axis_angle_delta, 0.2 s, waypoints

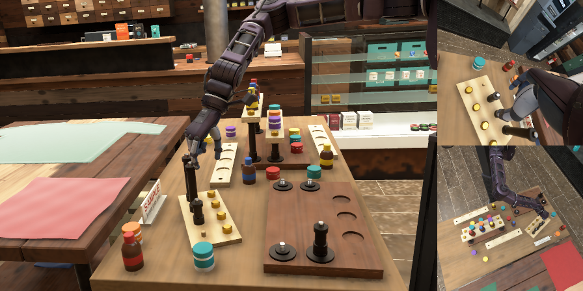R 531 -330 164, -6 -1 -100, 99 11 -6, 31, tips 12 10 104, 13 69 105, 6 36 62, -8 33 56, -18 33 50. Base. Camera 916 335 477, -50 -80 -34, -83 55 -7

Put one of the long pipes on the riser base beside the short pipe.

position: 1.2 -4.4 0.2; rotation: 0.07 -1.00 0.00 2.7; gripper: 3.1; thumb: 0.0 0.0 0.0; index: 0.0 0.0 0.0; middle: 0.0 0.0 0.0; ring: 0.0 0.0 0.0; little: 0.0 0.0 0.0
